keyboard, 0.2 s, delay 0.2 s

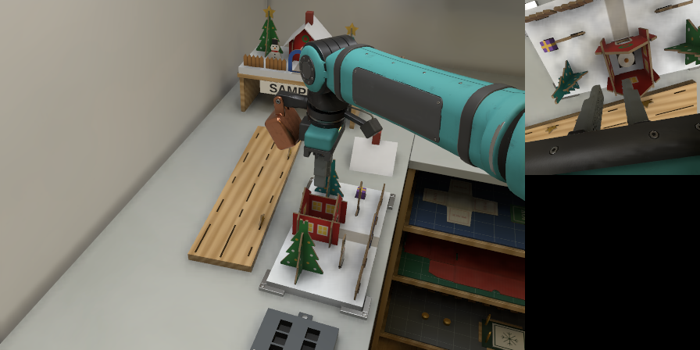R 105 548 727, 0 100 0, -37 0 -93, 26. Camera 1497, -1 60 80, 100 1 0

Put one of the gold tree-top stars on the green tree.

> a10 r3 s1 e8
